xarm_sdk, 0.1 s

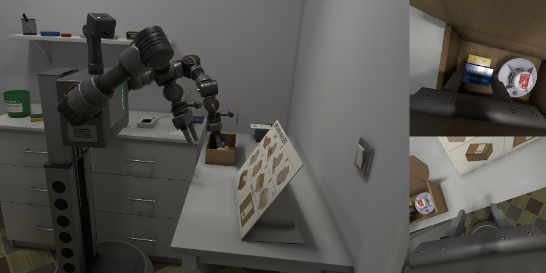R 483 -141 169, 42 -8 -90, -18 -98 1, 56. L 596 178 42, 28 -2 -96, -6 -100 0, 59. Base. Camera 573 -1349 628, -4 94 -34, 100 5 4
right.set_servo_cartesian([482.7, -140.8, 168.7, 179.7, -25.3, -10.2])
right.set_gripper_position(436)
left.set_servo_cartesian([595.5, 177.9, 41.6, -179.9, -16.2, -3.6])
left.set_gripper_position(455)
base.move(0.0, 0.0, 0.0)

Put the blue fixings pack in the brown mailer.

right.set_servo_cartesian([482.6, -140.6, 168.7, 179.7, -25.3, -10.2])
left.set_servo_cartesian([594.6, 178.3, 40.2, -180.0, -16.3, -3.6])
left.set_gripper_position(571)
base.move(-0.1, 0.0, 0.0)
